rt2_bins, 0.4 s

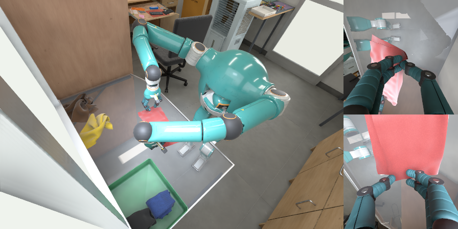R 404 -230 861, 0 0 -100, 96 -29 0, 22, tips 0 -20 145, 12 19 147, -12 19 147. L 525 -29 863, -43 -3 -90, 90 -7 -43, 0, tips 0 6 146, 12 -5 147, -12 -3 147. Base. Camera 814 228 1574, -50 -38 -78, -71 69 12

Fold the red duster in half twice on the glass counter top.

0 128 128 124 128 128 128 215 128 130 128 128 126 128 128 126 128 128 128 128 128 128 128 254 128 128 128 128 128 128 128 128 128 128 128 128
